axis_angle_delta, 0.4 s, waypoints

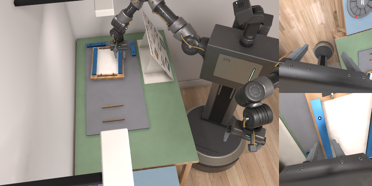R 62 -726 852, 1 -1 -100, 44 -90 1, 44. L 581 87 1161, 0 0 -100, 0 -100 0, 110. Base. Camera 1184 -72 2166, -54 -25 -80, -39 92 -2

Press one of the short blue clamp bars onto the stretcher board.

right position: -8.0 0.7 2.4; rotation: 0.17 0.08 0.98 3.0; gripper: 4.7
left position: 0.0 0.1 0.0; rotation: -0.96 -0.28 0.04 0.1
base: 0.0 0.0 0.0
